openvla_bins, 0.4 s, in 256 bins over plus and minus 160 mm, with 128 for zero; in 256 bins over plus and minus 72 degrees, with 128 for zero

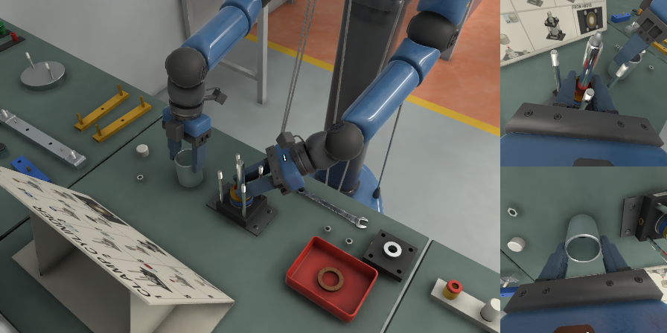R -141 -16 937, -9 77 63, 81 43 -40, 56. L -17 40 869, -89 40 23, -15 -73 67, 29. Base. Camera 1599, -1 -67 -74

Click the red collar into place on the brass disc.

128 128 128 128 128 128 126 128 119 118 128 128 128 1 128 128 128
